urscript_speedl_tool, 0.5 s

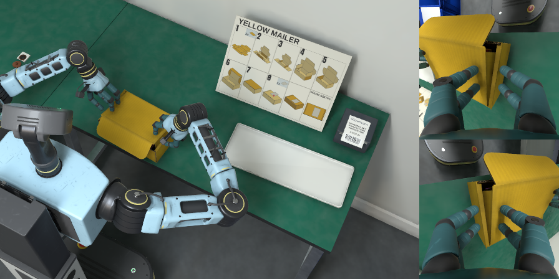R -84 1592 969, -42 88 21, -71 -46 53, 34, tips 18 -25 131, 19 26 131, -19 25 131, -19 -25 131. L -282 1592 1088, 38 88 -27, -80 46 38, 34, tips 19 25 131, 19 -25 131, -19 -25 131, -19 25 131. Base. Camera 1692, 4 86 51, 100 -4 0

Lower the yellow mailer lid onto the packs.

speedl(in_tool([-0.001, -0.003, -0.002, 0.00, 0.00, -0.01]), a=5) # right
rq_move(177) # right
set_thumb([0.000, 0.000, 0.000]) # right
set_index([0.000, 0.000, 0.000]) # right
set_middle([0.000, 0.000, 0.000]) # right
set_ring([0.000, 0.000, 0.000]) # right
speedl(in_tool([0.000, 0.001, 0.000, 0.00, 0.00, 0.01]), a=5) # left
rq_move(164) # left
set_thumb([0.000, 0.010, 0.000]) # left
set_index([0.000, -0.011, 0.002]) # left
set_middle([0.000, -0.010, -0.001]) # left
set_ring([0.000, 0.009, 0.001]) # left
set_base([0.000, 0.000, 0.000])
